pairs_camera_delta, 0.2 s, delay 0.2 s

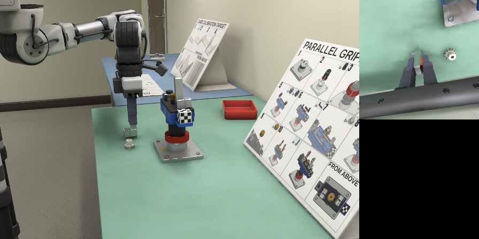R -127 -2 1024, 1 95 31, 24 30 -92, 14. Base. Camera 367, -2 -95 -31

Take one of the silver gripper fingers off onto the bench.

position x=+0 y=+5 z=+2 rotation rx=+0.0 ry=+0.0 rz=+0.0 grip=-14 | base forward=+0 left=+0 turn_left=+0.0
